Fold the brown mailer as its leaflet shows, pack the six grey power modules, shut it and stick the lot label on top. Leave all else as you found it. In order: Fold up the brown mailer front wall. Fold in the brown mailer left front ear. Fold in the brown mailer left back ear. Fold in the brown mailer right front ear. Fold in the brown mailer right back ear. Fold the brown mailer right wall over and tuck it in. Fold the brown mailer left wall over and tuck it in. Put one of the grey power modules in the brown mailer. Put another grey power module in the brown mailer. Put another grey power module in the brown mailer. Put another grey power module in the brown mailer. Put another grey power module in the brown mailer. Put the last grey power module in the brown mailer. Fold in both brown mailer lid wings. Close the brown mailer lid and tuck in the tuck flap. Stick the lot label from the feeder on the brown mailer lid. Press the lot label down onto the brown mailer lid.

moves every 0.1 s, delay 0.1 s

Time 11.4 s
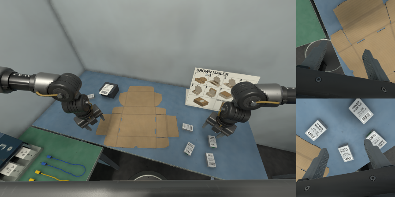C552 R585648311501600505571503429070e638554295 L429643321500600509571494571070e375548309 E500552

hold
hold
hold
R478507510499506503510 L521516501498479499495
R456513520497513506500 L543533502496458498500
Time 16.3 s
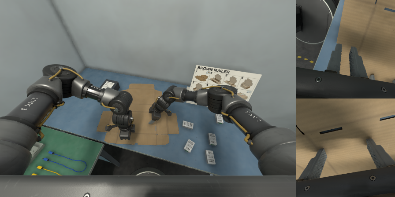C552 R503686349462592501497500400080e575592321 L475668305500600496503504600002e423575328 E500552

L537521475498500500500
L525530483498500500500
L512536493
L502527499
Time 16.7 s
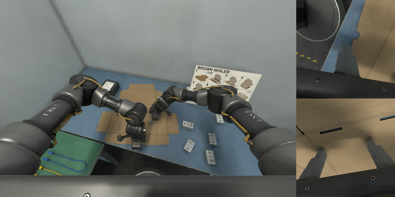C552 R502686349462592501497500400080e575592321 L485677298499600493503507600000e434583326 E500552

hold
L500502502
hold
hold
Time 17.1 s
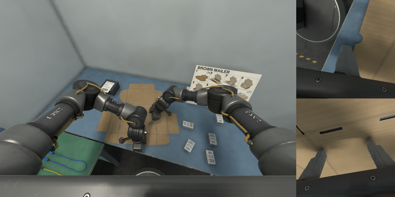C552 R502686349462592501497500400080e575592321 L486682298499600494503506600000e435588324 E500552

hold
hold
L500500503
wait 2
L500501502
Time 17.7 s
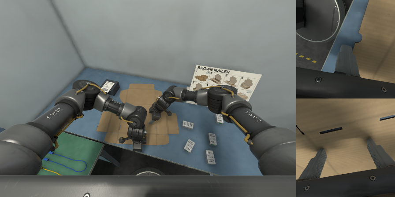C552 R503686349462592501497500400080e575592321 L486682298500600494503506600000e435588324 E500552

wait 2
L500506502e502500500
L500511502
L500513503
L500513503
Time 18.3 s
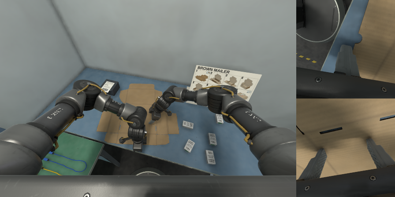C552 R503686349462592501497500400080e575592321 L486685298499600493503507600000e436589323 E500552

hold
L499504503
L499502505
L500501508
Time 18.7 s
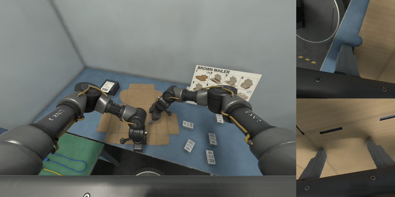C552 R503686350462592501497500400080e575592321 L486687298500600493503507600000e435590323 E500552

L500501511
L500501510
L500501509
L500500508
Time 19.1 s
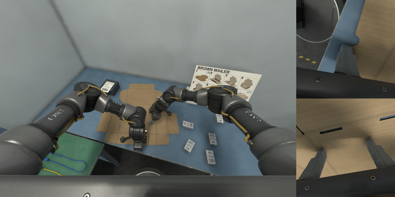C552 R503686350462592501497500400080e575592322 L486687300499600492504508600000e435590323 E500552

L500499508
L500497507
L501495507
L501494507
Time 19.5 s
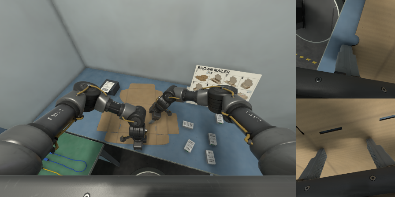C552 R503686350462592502496500400080e576592321 L486686300499600492503508600000e435589323 E500552

hold
L501498506
hold
hold
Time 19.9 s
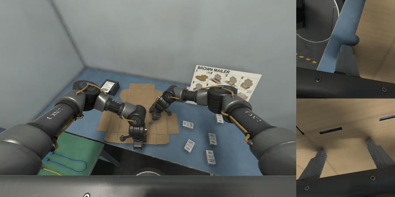C552 R503686350462592501496500400080e575592321 L486685301499600492503508600000e435589324 E500552

hold
L501493507
L501487509502500500500
L501481512506500499500
L501478517511500499500
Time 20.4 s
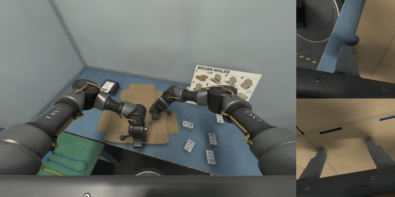C552 R503686350462592501496500400080e575592321 L486682301499600493503507600000e435586325 E500552

L502476523518500499500
L502477530523500499500e522473508
L503482537525500499500e529471507
L502488544524500499500e525478504
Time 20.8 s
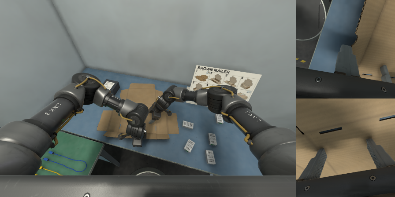C552 R503686350462593502496500400080e575592322 L486673309500599517504483598000e442576328 E500552

L502498546518500499500e509492501
L502508545510500499500e491504500
L501516540e483511498
L500518533
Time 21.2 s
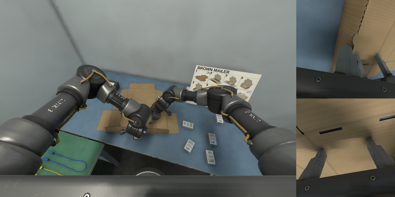C552 R503686350462592502496500400080e575592321 L487672325501593537503463593000e441575328 E500552

L500519525
L499518519
L499513512
L499507507
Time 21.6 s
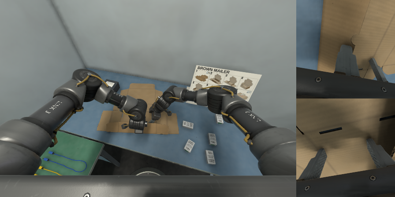C552 R503686350462592502496500400080e575592321 L487678332502593537503463593000e439578327 E500552

L498494496
L498480483e509487503
L495475469e516482504
L490477463498500501500e515484503
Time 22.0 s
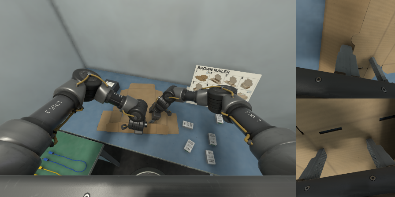C552 R502686350462592502496500400080e575592321 L487673327501593537503463593000e441575328 E500552

L474482470491500501500e483484505
L457486483484499501500e448482505
L446489491483499500500e428481502
L445490492484500500500e424489494
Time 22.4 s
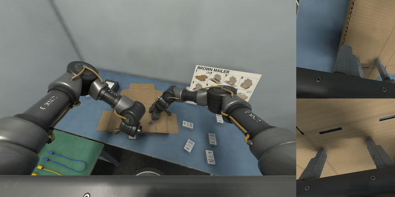C552 R502686350461592502496500400080e574592321 L477667317500596527503473596000e433570329 E500552

L445493492489500500500
L449495494493500500500
L467498497
L486500500
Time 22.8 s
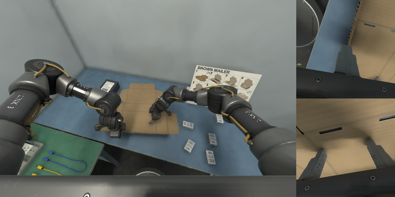C552 R503686350462592502496500400080e575592321 L457663314501599512503488599000e406566325 E500552

L499501501
hold
hold
hold
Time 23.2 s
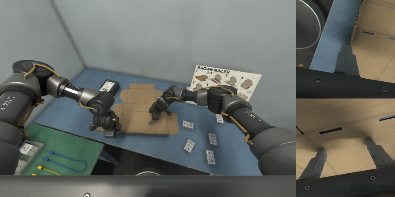C552 R502686350462592502496500400080e575592321 L453663313501599511503489599000e401566324 E500552

L482503496501500500500
L466505491503501500500
L457507487505501500500
L459511489506501500500
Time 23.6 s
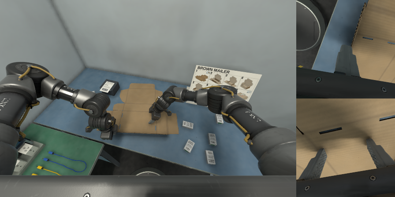C552 R502686350462592502496500400080e575592321 L444664311501599514504486599000e390568318 E500552

L469521496507500500500e463519473
L481532504509500500500e471528473
L491537510510500500500e478532475
L495535515510500500500e483530476
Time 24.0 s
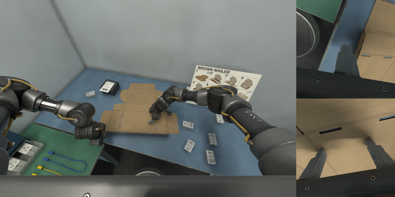C552 R503686350462592502496500400080e576592321 L434671309501597523504477597000e380574310 E500552

L497525521507500500500e489518485
L499513526504500499500e496504495
L502504530e501496503
L503500530
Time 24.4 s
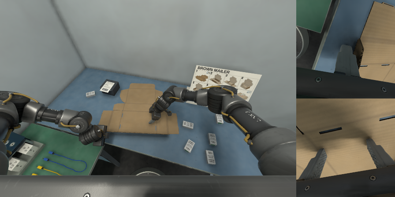C552 R503686350462593502496500400080e576592321 L433682317501595533504467594000e376581305 E500552

L505497528
L508495527499500500500
L512495526
L516494524498500500500
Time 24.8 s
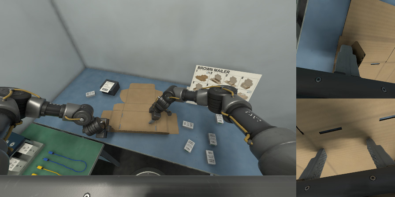C552 R503686350462592502496500400080e576592321 L434681327501595532504468595000e379580308 E500552

L523494520496500500500
L531492517494500500500
L538492508490500501500e542493526
L541491498488500501500e546492525
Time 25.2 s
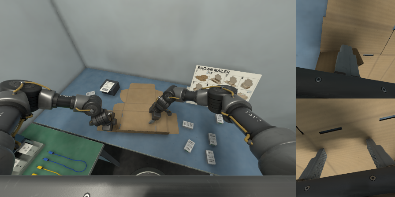C552 R503686350462592502496500400080e576592321 L443678334502596528504472596000e388578315 E500552

L539494486487500501500
L534498477488500501500
L525504472491500501500
L518507473493500500500
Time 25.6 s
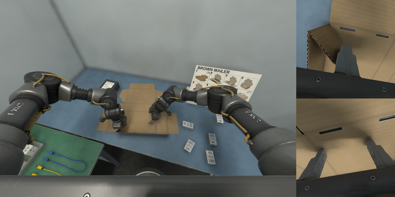C552 R502686350462592502496500400080e575592321 L459675328500599510504490599000e407577323 E500552

L509506482
L503502496497500500500
L496496513497500500500
L492490526495500500500
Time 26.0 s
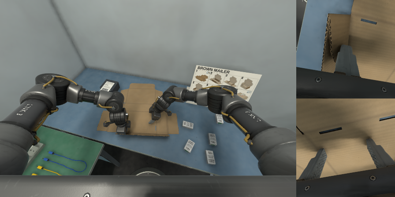C552 R503686350462592502496500400080e575592321 L463677323500600505504495600000e409578324 E500552

L490480530496500500500
L491472526497500500500
L491467521e494469505
L492467518e494470504
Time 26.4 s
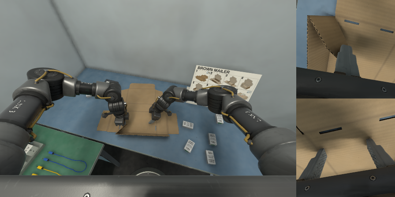C552 R503686350462592502496500400080e575592321 L460669332500600501504499600000e406572324 E500552

L495478512e496481502
L498491505e497494500
hold
hold
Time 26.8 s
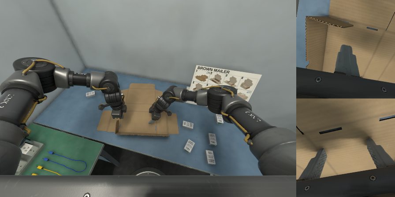C552 R503686350462592502496500400080e575592321 L457660336500600500504500600000e404564325 E500552

hold
hold
hold
L500502501
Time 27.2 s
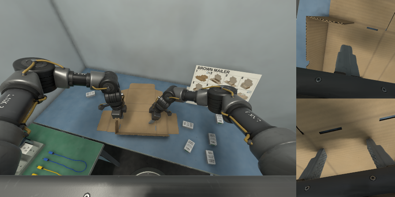C552 R503686350462592502496500400080e575592321 L457660336500600500504500600000e404564325 E500552

hold
hold
hold
L484501516500515500500
L468500529500529500500
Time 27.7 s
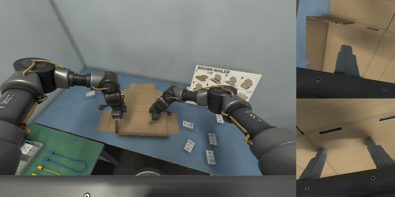C552 R503686350462592502496500400080e575592321 L457660336500600500505500600000e404564325 E500552

L458500538500537500500
L458501537500538500500
L463505536500539500500
L467511536499539501500e502495501
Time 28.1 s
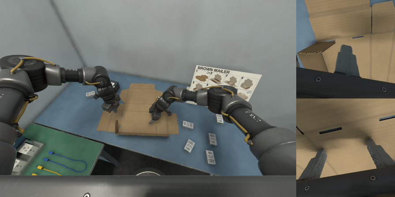C552 R503686350462592502496500400080e576592321 L443660348500600500547500588000e398560323 E500552

L473520534499539502500e515500506
L478528533500539503500
L484533530500537503500
L486535529499537503500e529529505
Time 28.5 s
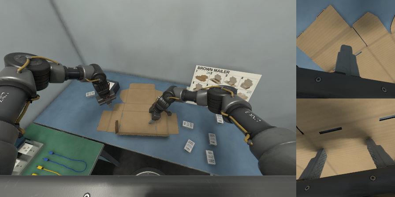C552 R503686350462592502496500400080e575592321 L431669363497600499589503545000e405563326 E500552

L487536529499536503500e531537502
L487535526499534503500e532540499
L492523517500522502500e521526497
hold
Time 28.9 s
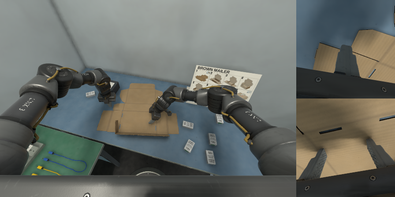C552 R503686350462592502496500400080e575592321 L425681374493600500600507499000e417576326 E500552

hold
L501502501500500500500
hold
hold
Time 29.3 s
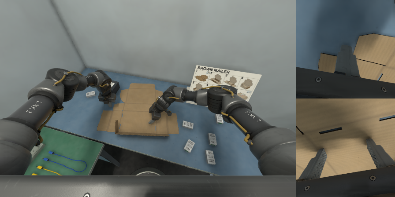C552 R503686350462592502496500400080e575592321 L425682374493600501600507496000e417576326 E500552

L500501501
L500504501
L500508502
L501513502500501500500
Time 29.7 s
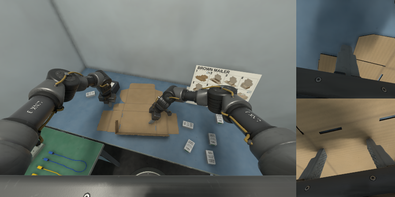C552 R503686350462592502496500400080e575592321 L425684374493600501600507496000e418578326 E500552

L501514503
L501512502e509515497
hold
L501503501
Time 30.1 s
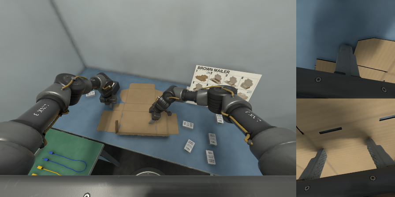C552 R503686350462592502496500400080e575592321 L426687375493600501600507495000e421581325 E500552

L503502501
L506502501
L509502501
L508502501
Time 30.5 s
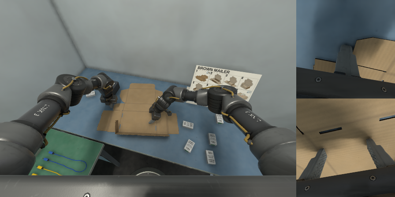C552 R503686350462592502496500400080e575592321 L427687375493600501600507495000e422582325 E500552

hold
L502501501
L502499501
L503496501
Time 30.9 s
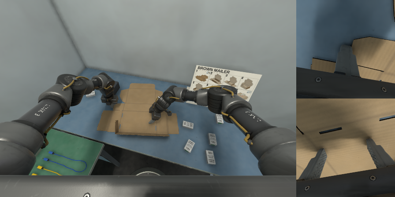C552 R503686350462593502496500400080e576592321 L428687375493600501600507495000e422582325 E500552

L503494501
L503494501
hold
hold
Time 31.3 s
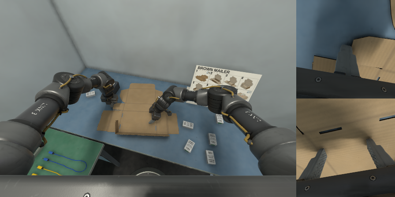C552 R503686350462593502496500400080e576592321 L428685375493600501600507495000e421580326 E500552

hold
L504493501
L507485501499500497500
L513478500499500492500
L518476500499500487500
